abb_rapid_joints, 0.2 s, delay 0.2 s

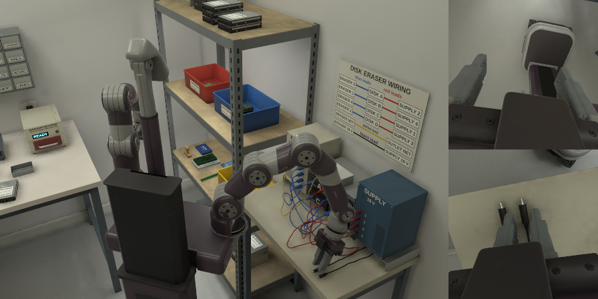R joints 76 37 14 105 -16 42 163, 99 -506 29, -25 24 -94, 70 71 -1, 22. L joints 15 5 -12 132 0 54 -15, 322 257 241, 0 0 -100, 0 -100 0, 94. Torso joints 652. Base. Camera -995 -553 1138, 81 29 -51, 31 -95 -4
T_ROB_R: MoveAbsJ [75.7,37.1,14.2,105.2,-15.9,41.6,162.7], vmax, fine, tool0;
T_ROB_R: g_MoveTo 21.8;
T_ROB_L: MoveAbsJ [14.8,5.4,-12.1,132.4,0.0,54.2,-14.8], vmax, fine, tool0;
T_ROB_L: g_MoveTo 94.0;
Set_torso [652.2];
Set_base [0.0,0.0,0.0];

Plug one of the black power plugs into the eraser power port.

T_ROB_R: MoveAbsJ [75.8,38.4,15.2,105.0,-16.0,39.5,163.0], vmax, fine, tool0;
Set_base [0.1,-0.1,0.0];
